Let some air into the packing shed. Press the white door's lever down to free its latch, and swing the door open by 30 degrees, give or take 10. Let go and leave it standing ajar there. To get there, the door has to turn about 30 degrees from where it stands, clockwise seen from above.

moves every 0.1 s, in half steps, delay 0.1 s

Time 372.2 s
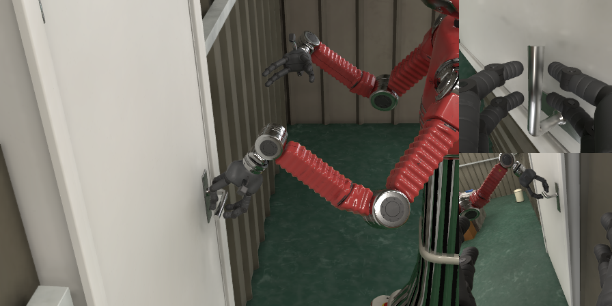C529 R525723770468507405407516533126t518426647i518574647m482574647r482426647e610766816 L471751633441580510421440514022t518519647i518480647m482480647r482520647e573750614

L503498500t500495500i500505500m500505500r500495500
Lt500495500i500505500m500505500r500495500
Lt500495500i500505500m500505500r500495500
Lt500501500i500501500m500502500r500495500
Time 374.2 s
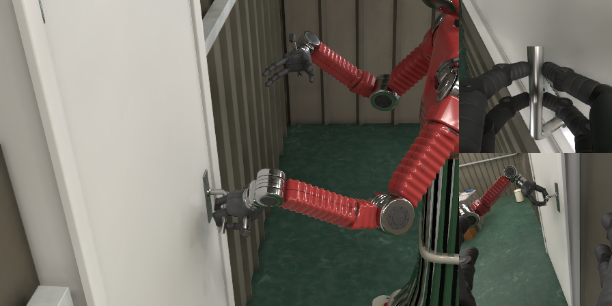C529 R525723770468507405407516533126t518426647i518574647m482574647r482426647e611765816 L472763636447567552416449481008t519512646i518488645m482490645r482512646e576757620

hold
hold
L512504502500504500500
L522504498500506500500
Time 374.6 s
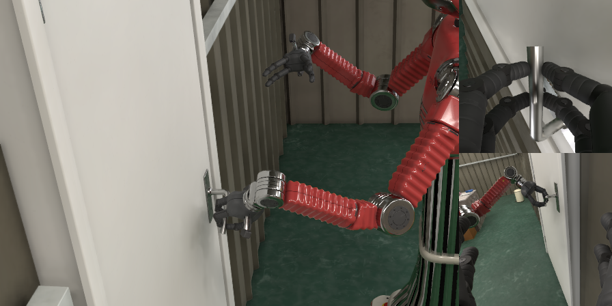C529 R525723770468507405407516533126t518426647i518574647m482574647r482426647e611765816 L472763636448567553416449481008t519512646i518488645m482490645r482512646e576757620

L539502490498508499500m500532480r500463476
L553500486497510500500
L566494476490514502500
L575488468483516505500e546510465
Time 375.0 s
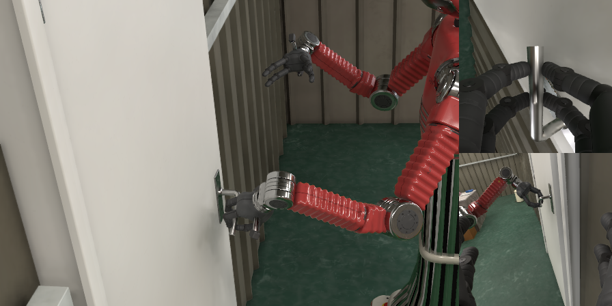C529 R525723770468507405407516532126t518426647i518574647m482574647r482426647e611765816 L482763633450568554415448488008t519512646i518488645m482490645r482512646e583760615

L583484461478518505500e551506462
L588482455477520507500e558502457
L593482449478520508500e564500456
L596482444478520508500e576490443
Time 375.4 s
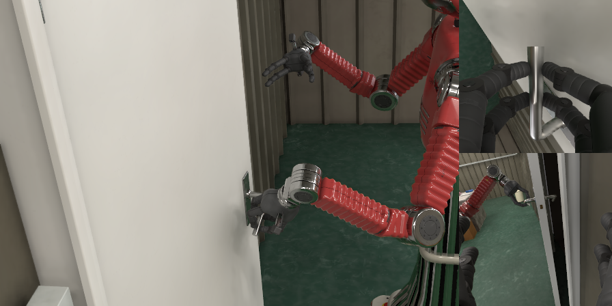C529 R525723770468507405407516532126t518426647i518574647m482574647r482426647e610765816 L498760625453574548417444505008t519512646i518488645m482490645r482512646e592760609

L593480442478520508500e582480440
L593480439480522509500e587472439
L589480438482522509500e583474451
L586480435484520507500e581474460
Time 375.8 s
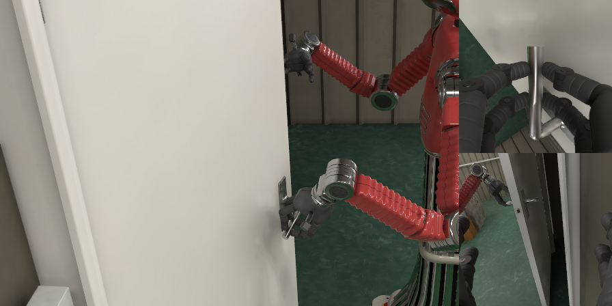C529 R525723770468507405407516532126t518426647i518574647m482574647r482426647e610765816 L518756613454578542424441526008t518512646i518488645m482489646r482512646e609757597

L581480434485520509500e579472466
L577482436488520508500m500534478e578468467
L566484440491518505500e560476479
L554486449493514505500e548478485
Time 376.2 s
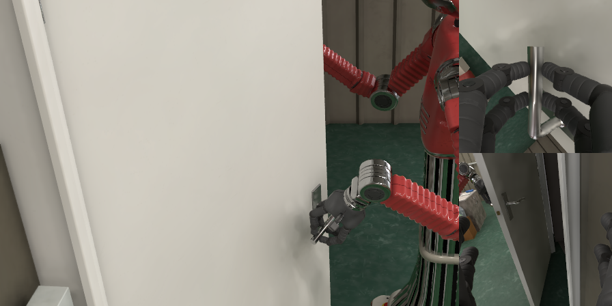C529 R525723770468507405407516532126t518426647i518574647m482574647r482426647e611765816 L536753599454580539433440543008t518512645i518487645m482489646r482511646e630751589

L540488460496512505500e543478485
L531490468497510503500e527482489
L520490478499508502500
L513492484500504500500
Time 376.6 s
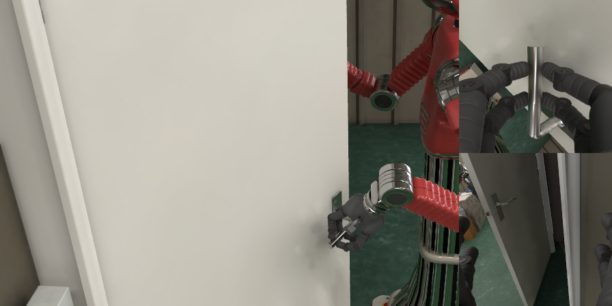C529 R525723770468507405407516532126t518426647i518574647m482574647r482426647e610766816 L543752593454580539437440549008t518512645i518487645m482488646r482511646e636749588

hold
L501494496501502498500
hold
hold
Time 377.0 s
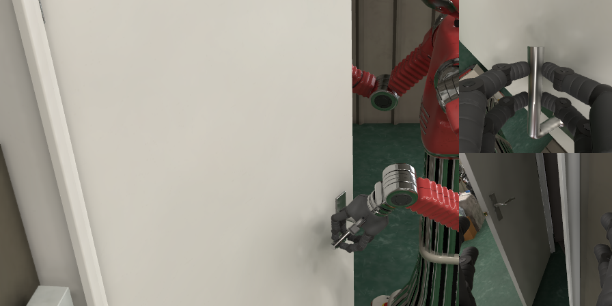C529 R525723770468507405407516533126t518426647i518574647m482574647r482426647e610766816 L544752592454580539438440550008t518512645i518487645m482488646r482511646e637749588

L501492498t500487494i500520491m500520490r500480489e501490493
L503492500t500501500i500501500m500501500r500499500e506484489
L503492500i500499500m500499500r500501500e509482489
L503492500e508482491
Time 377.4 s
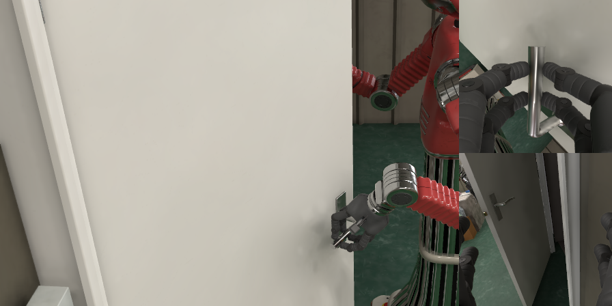C529 R525723770468507405407516532126t518426647i518574647m482574647r482426647e610766816 L544751591454580539438440550012t518514646i518486646m482486647r482513647e639747587

L504492498t500500499r500500499
L505488497i500500499m500501499r500500499
L510478490t500505500i500496500m500497499r500504499
L517468485t500509501i500491501m500491499r500510500
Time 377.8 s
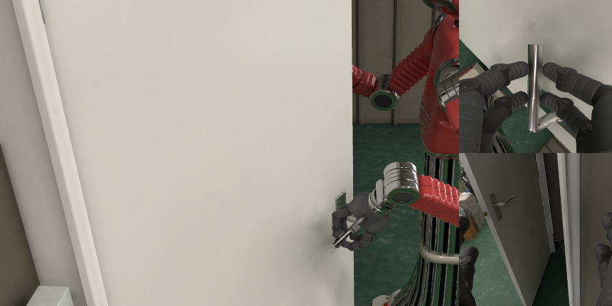C529 R525723770468507405407516533126t518426647i518574647m482574647r482426647e611765816 L545749591455580539438440550013t518514645i518486645m482485647r482514646e640745586

L529454480t500512501i500488501m500487499r500513500e517470485
L541438471t500513501i500487501m500487500r500513501e532448477
L550422466t500512500i500487500m500488500r500512500e532446477
L552418467t500512500i500488500m500489500r500512500e523452480
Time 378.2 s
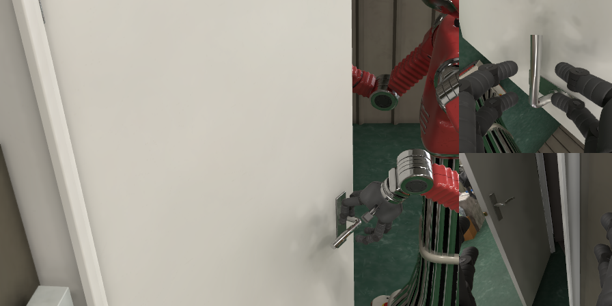C529 R525723770468507405407516532126t518426647i518574647m482574647r482426647e611765816 L552739586455580540438440550040t518529646i518472647m482472646r482527647e643739583

L544432474r500509500e520458485
L533450481t500504500e513470490
L519472489
hold
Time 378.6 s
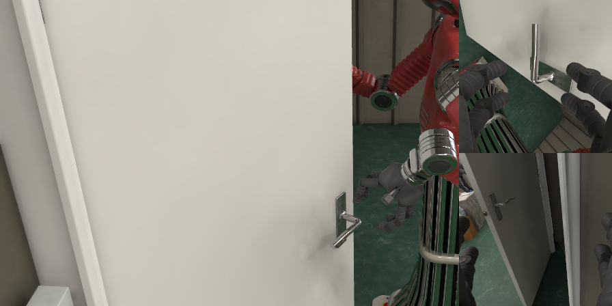C529 R525723770468507405407516532126t518426647i518574647m482574647r482426647e610766816 L561726581454580539438440550059t518538646i518463647m482463646r482537647e647730580

L500496500
hold
hold
hold
